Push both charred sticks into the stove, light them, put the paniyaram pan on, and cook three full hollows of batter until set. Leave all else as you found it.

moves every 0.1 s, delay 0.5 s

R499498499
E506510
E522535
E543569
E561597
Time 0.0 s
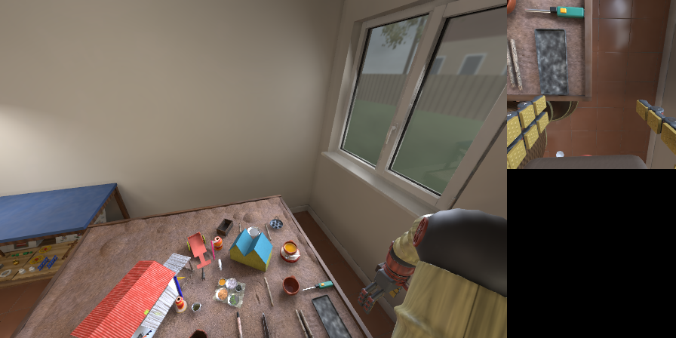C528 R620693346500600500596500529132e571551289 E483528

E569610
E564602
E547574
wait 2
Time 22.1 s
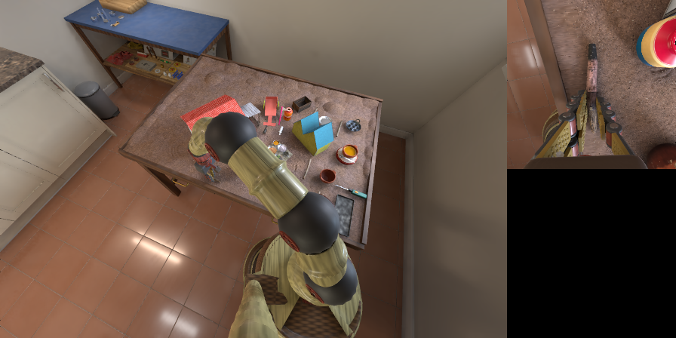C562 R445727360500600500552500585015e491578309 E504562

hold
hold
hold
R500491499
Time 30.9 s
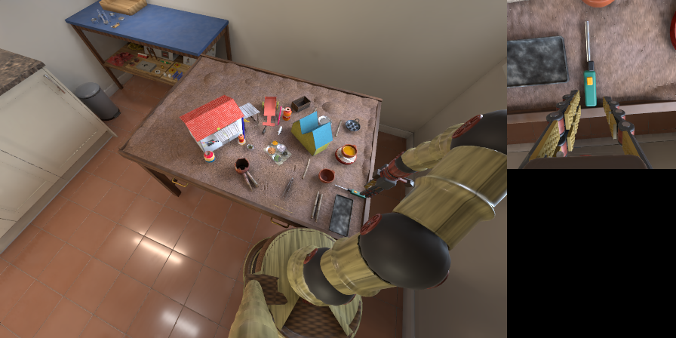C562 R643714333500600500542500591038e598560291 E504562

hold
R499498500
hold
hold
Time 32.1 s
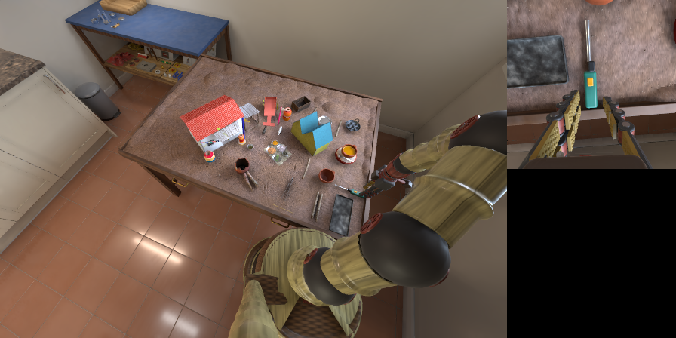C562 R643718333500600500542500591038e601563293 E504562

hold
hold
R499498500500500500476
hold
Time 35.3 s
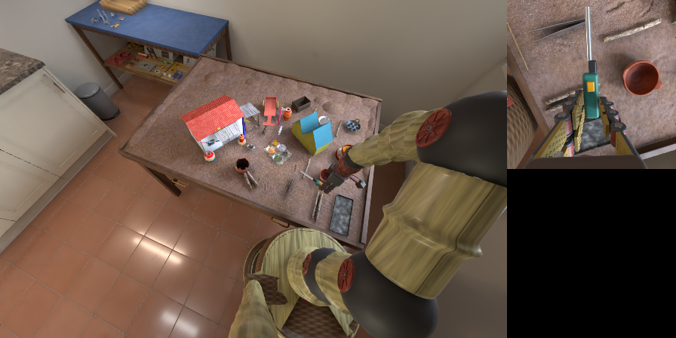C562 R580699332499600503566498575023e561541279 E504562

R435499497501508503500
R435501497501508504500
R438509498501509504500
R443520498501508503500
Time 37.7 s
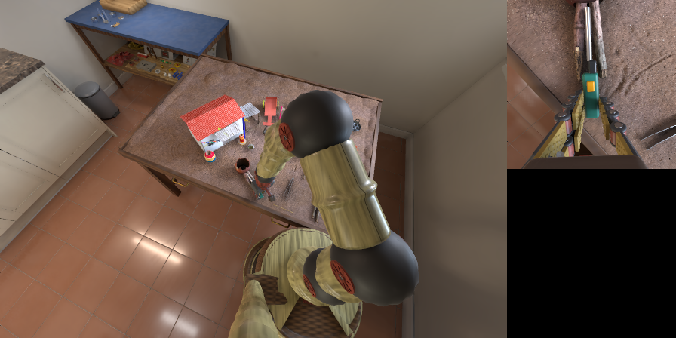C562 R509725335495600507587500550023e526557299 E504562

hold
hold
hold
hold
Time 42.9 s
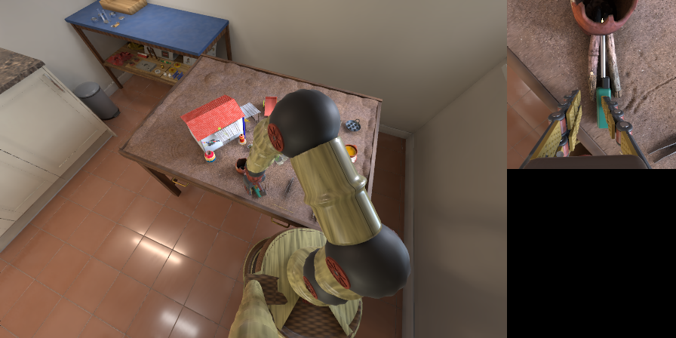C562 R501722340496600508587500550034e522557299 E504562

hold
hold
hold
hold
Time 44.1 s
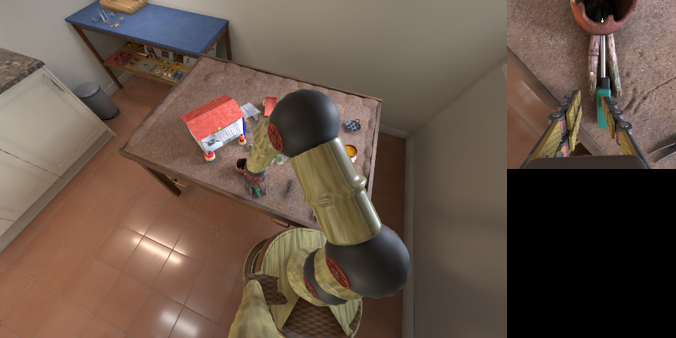C562 R501722340496600508587500550034e522557299 E504562

hold
hold
hold
hold
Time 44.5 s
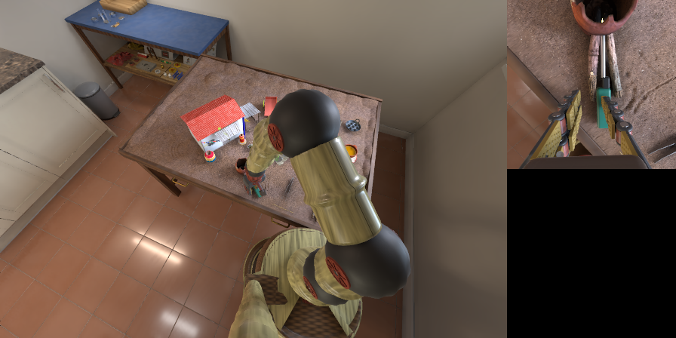C562 R501722340496600508587500550034e522557299 E504562

hold
hold
hold
hold
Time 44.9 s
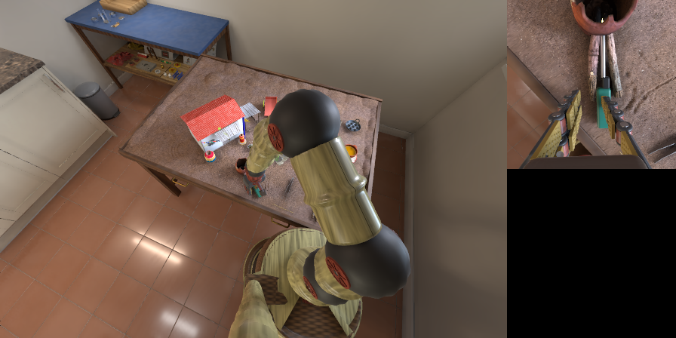C562 R501722340496600508587500550034e522557299 E504562

hold
hold
hold
hold
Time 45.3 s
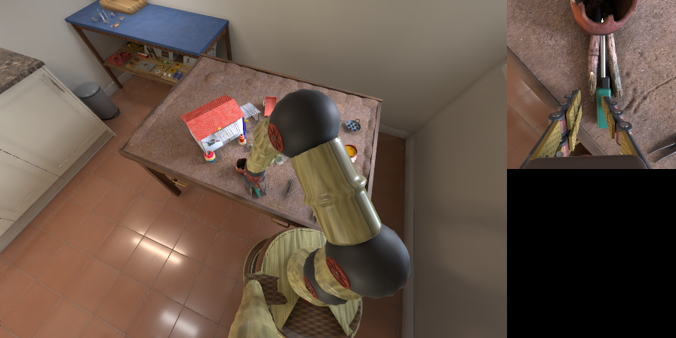C562 R501722340496600508587500550034e522557299 E504562

hold
hold
hold
hold
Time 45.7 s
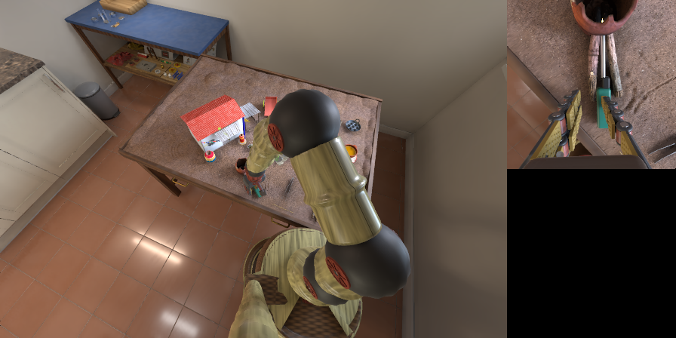C562 R501722340496600508587500550034e522557299 E504562

hold
hold
hold
hold
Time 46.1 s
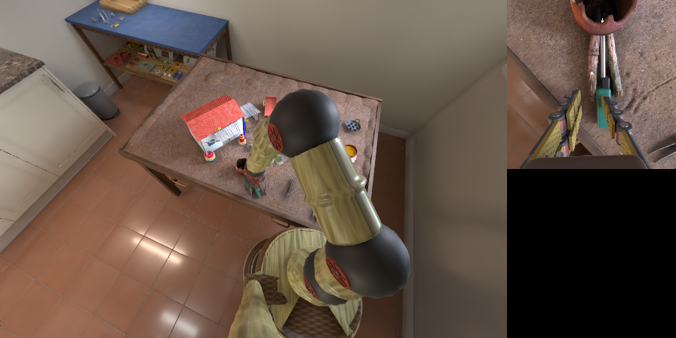C562 R501722340496600508587500550034e522557299 E504562

hold
hold
hold
hold
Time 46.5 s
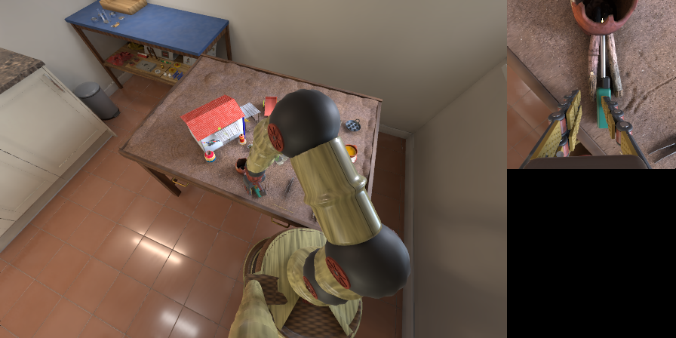C562 R501722340496600508587500550034e522557299 E504562

hold
hold
hold
hold
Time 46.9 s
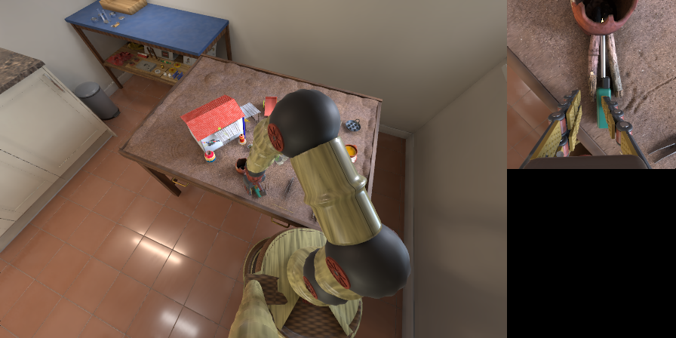C562 R501722340496600508587500550034e522557299 E504562

hold
hold
hold
hold
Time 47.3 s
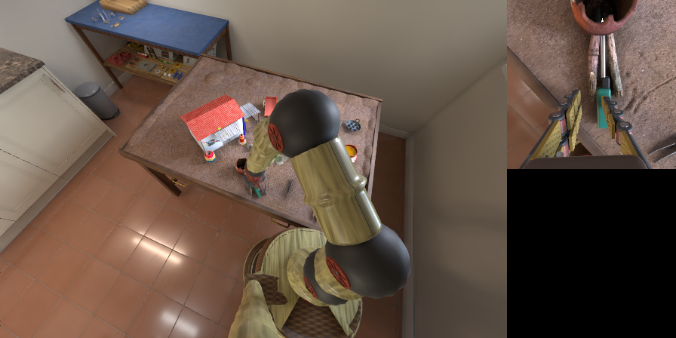C562 R501722340496600508587500550034e522557299 E504562

hold
hold
hold
hold
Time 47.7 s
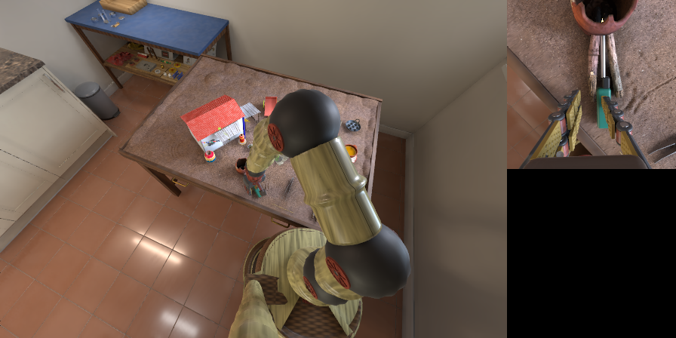C562 R501722340496600508587500550034e522557299 E504562

hold
hold
hold
hold
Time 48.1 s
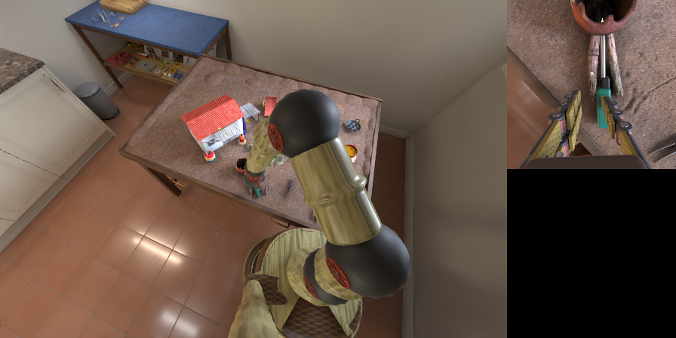C562 R501722340496600508587500550034e522557299 E504562

hold
hold
hold
hold
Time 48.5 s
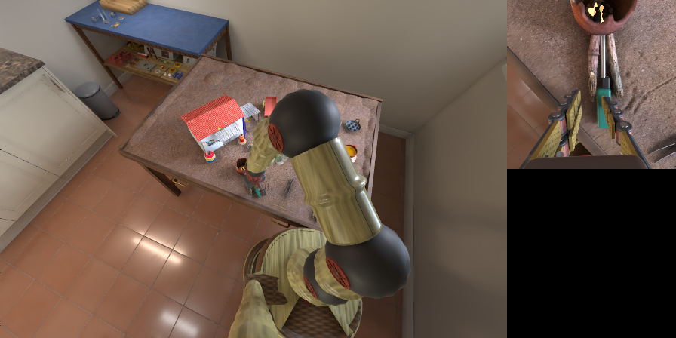C562 R501722340496600508587500550034e522557299 E504562

hold
hold
hold
hold
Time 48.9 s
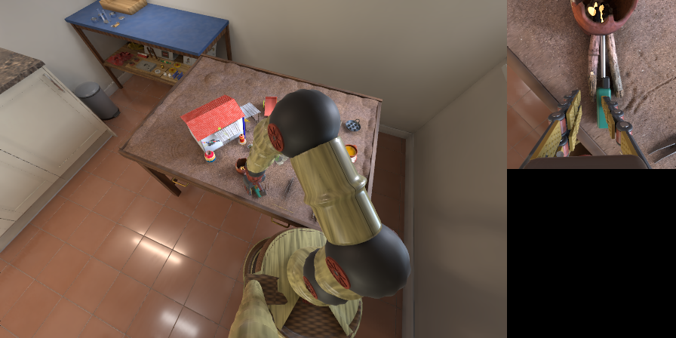C562 R501722340495600508587500550034e522557299 E504562

hold
hold
hold
hold
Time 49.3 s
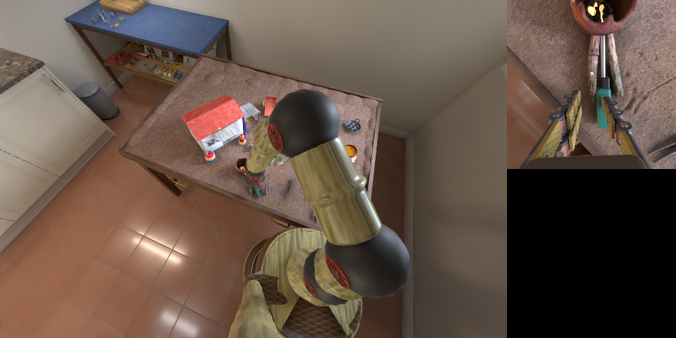C562 R501722340495600508587500550034e522557299 E504562

R501501499
hold
hold
R500501499
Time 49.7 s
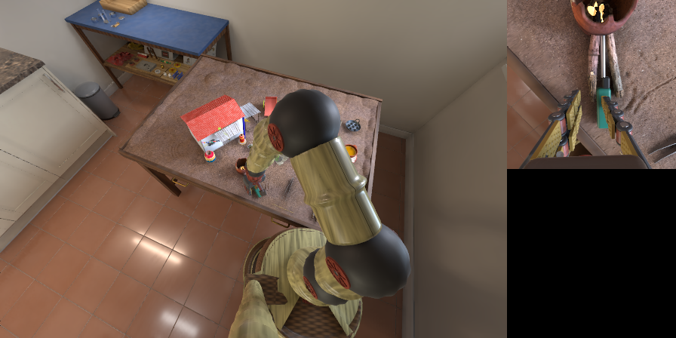C562 R501722340495600508587500550034e522557299 E504562

hold
hold
hold
hold
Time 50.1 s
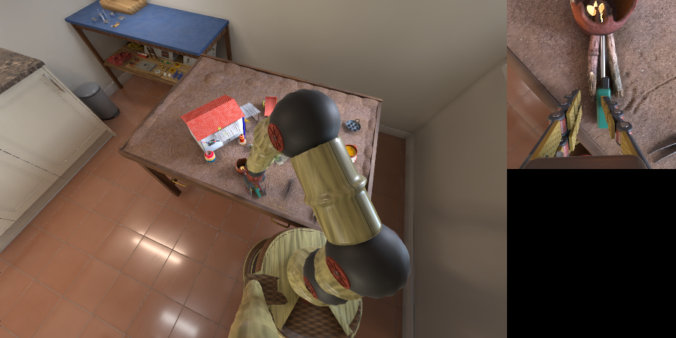C562 R501722340495600508587500550034e522557300 E504562

hold
hold
hold
hold
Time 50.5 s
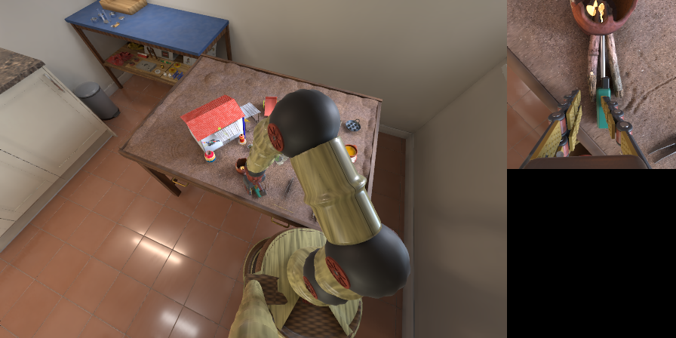C562 R501722340496600508587500550034e522557300 E504562

hold
hold
hold
hold
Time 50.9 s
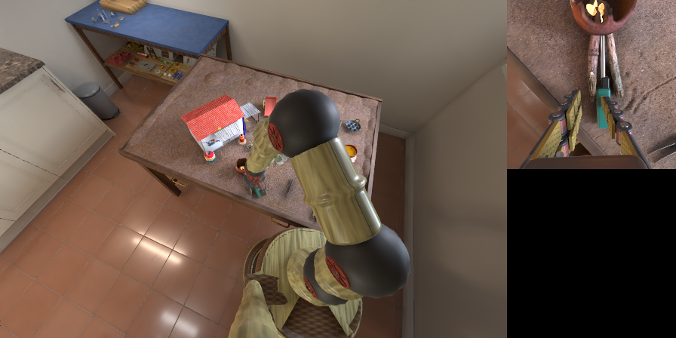C562 R501722340496600508587500550034e522557300 E504562

hold
hold
hold
hold
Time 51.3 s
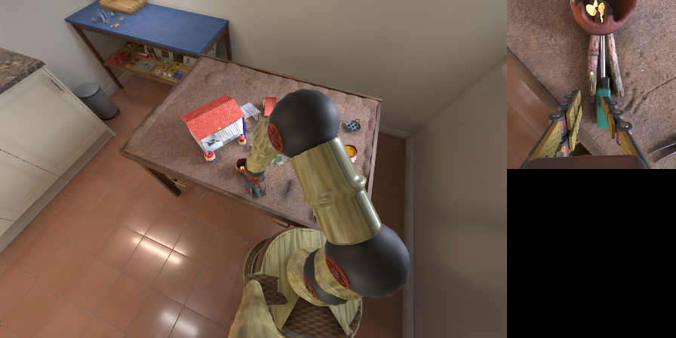C562 R501722340496600508587500550034e522557300 E504562

hold
hold
R501495498
R503490497
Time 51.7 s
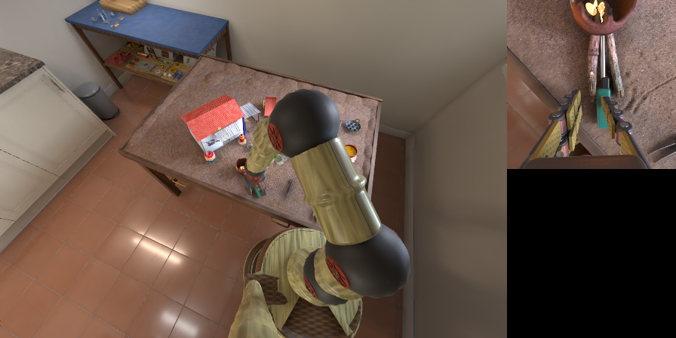C562 R501722340496600508587500550034e522557300 E504562

R514489493
R524492489
R523502489e509500504
R514511494e500509512
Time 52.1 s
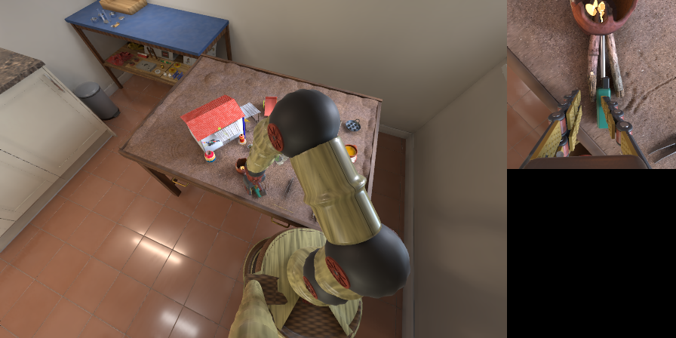C562 R501722340496600508587500550034e522557299 E504562

R506516498e495513515
R501513500e495512512
R501507499
hold
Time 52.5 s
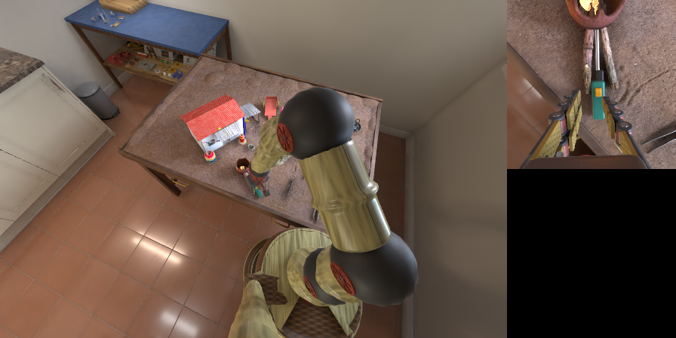C562 R507719337495600508587501550034e527554297 E504562

hold
R501498499500500500480
hold
hold
